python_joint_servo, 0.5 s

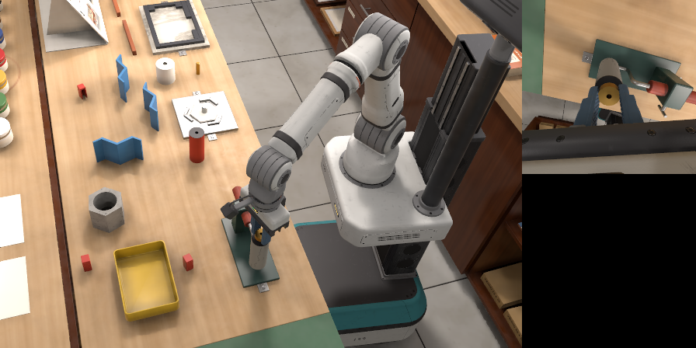R joints -42 17 95 0 69 -167, 439 338 155, 0 0 -100, 48 -87 0, 25. Torso joints 395. Camera 631 1062 1256, -15 -62 -77, -99 15 7
arm.servo_j([-0.728, 0.290, 1.653, 0.002, 1.203, -2.921])
arm.gripper.move(0.025)
torso.move(0.395)

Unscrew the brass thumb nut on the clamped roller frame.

arm.servo_j([-0.727, 0.289, 1.647, 0.002, 1.208, -2.887])
arm.gripper.move(0.040)
